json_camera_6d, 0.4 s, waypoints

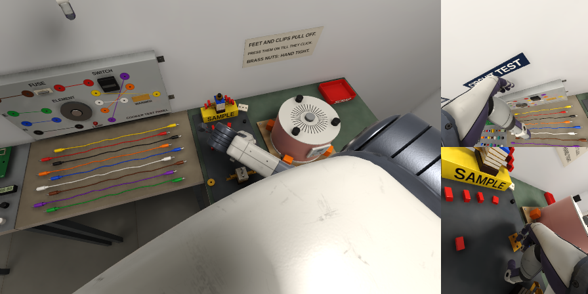R 76 22 817, 10 63 77, 60 -65 46, 29, tips 16 17 107, 16 80 111, 6 43 74, -10 40 66, -21 39 60. L -292 -273 387, 0 50 87, 56 72 -41, 96, tips 15 12 123, 21 -106 124, 4 -106 125, -13 -107 122, -28 -104 102. Base. Head -34 60. Camera 1523, 0 -50 -87
{"right": {"position": [0.076, 0.022, 0.817], "rotation": [-0.793, -0.418, 0.444, 0.602, -0.654, 0.459], "gripper": 0.029, "thumb": [0.016, 0.017, 0.107], "index": [0.016, 0.080, 0.111], "middle": [0.006, 0.043, 0.074], "ring": [-0.010, 0.040, 0.066], "little": [-0.021, 0.039, 0.060]}, "left": {"position": [-0.292, -0.273, 0.387], "rotation": [0.828, -0.487, 0.278, 0.561, 0.719, -0.411], "gripper": 0.096, "thumb": [0.015, 0.012, 0.123], "index": [0.021, -0.106, 0.124], "middle": [0.004, -0.106, 0.125], "ring": [-0.013, -0.107, 0.122], "little": [-0.028, -0.104, 0.102]}, "base": [0.000, 0.000, 0.000], "head": [-0.594, 1.052]}

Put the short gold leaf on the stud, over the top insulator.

{"right": {"position": [0.091, 0.007, 0.823], "rotation": [-0.998, 0.021, 0.053, 0.009, -0.858, 0.514], "gripper": 0.024, "thumb": [0.016, 0.020, 0.106], "index": [0.016, 0.075, 0.107], "middle": [0.007, 0.043, 0.075], "ring": [-0.010, 0.040, 0.066], "little": [-0.021, 0.039, 0.060]}, "left": {"position": [-0.291, -0.273, 0.387], "rotation": [0.828, -0.486, 0.279, 0.561, 0.719, -0.410], "gripper": 0.096, "thumb": [0.015, 0.012, 0.123], "index": [0.021, -0.106, 0.124], "middle": [0.004, -0.106, 0.125], "ring": [-0.013, -0.107, 0.122], "little": [-0.028, -0.104, 0.102]}, "base": [0.000, 0.000, 0.000], "head": [-0.596, 1.050]}
